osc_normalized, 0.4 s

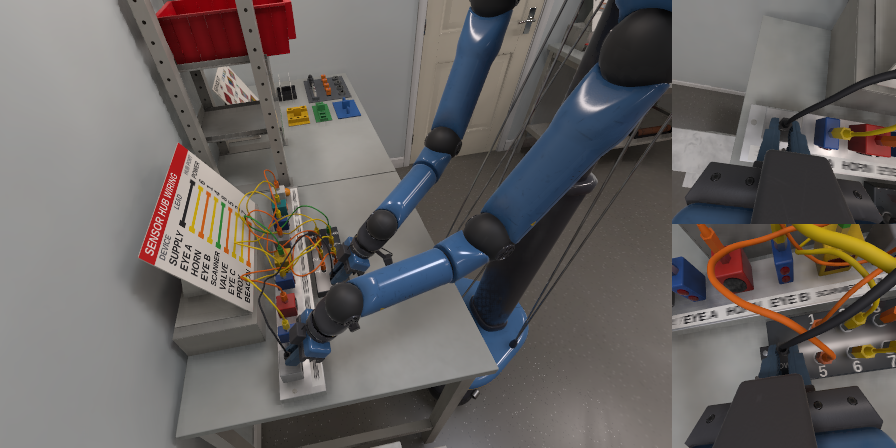R 560 101 53, 58 1 -82, 1 -100 0, 16. L 695 321 97, 58 0 -82, 0 -100 0, 16. Base. Camera 598 640 814, -7 -70 -71, -98 17 -7

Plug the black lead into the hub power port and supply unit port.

[-0.002, 0.005, 0.000, 0.003, -0.006, 0.001, 0.41, 0.000, 0.000, 0.000, 0.000, 0.000, 0.000, 0.41, 0.000, 0.000, 0.000]
